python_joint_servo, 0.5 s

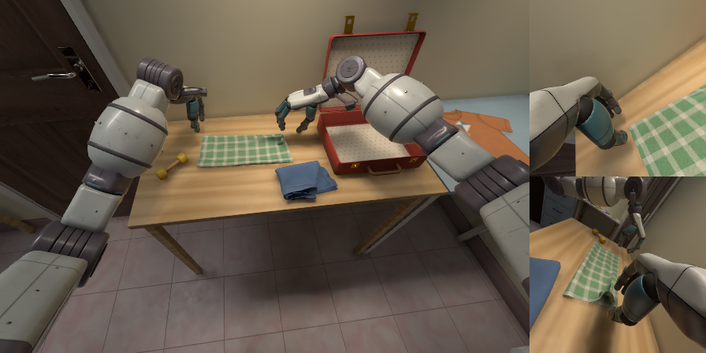R joints 79 40 -50 79 100 -66 -58, 803 -167 71, 4 21 -98, 20 96 21, 41, tips 21 27 153, 29 88 154, 6 88 155. L joints 68 23 -29 90 25 -84 23, 859 169 75, -4 1 -100, -100 7 5, 41, tips 22 -27 153, 29 -88 155, 6 -88 155. Torso joints 435. Base. Head -6 54. Camera 210 -8 599, 59 -6 -81, -10 -99 0
right.servo_j([1.374, 0.704, -0.866, 1.383, 1.743, -1.159, -1.009])
right.gripper.move(0.041)
right.move_thumb(0.021, 0.027, 0.153)
right.move_index(0.029, 0.088, 0.154)
right.move_middle(0.006, 0.088, 0.155)
left.servo_j([1.191, 0.406, -0.515, 1.577, 0.444, -1.464, 0.408])
left.gripper.move(0.041)
left.move_thumb(0.022, -0.027, 0.153)
left.move_index(0.029, -0.088, 0.155)
left.move_middle(0.006, -0.088, 0.155)
torso.move(0.435)
base.move(0.000, 0.000, 0.000)
head.move(-0.104, 0.942)

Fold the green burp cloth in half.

right.servo_j([1.413, 0.707, -0.877, 1.389, 1.730, -1.215, -1.000])
right.move_index(0.030, 0.089, 0.154)
right.move_middle(0.006, 0.089, 0.155)
left.servo_j([1.189, 0.419, -0.501, 1.609, 0.455, -1.448, 0.394])
left.move_index(0.030, -0.089, 0.155)
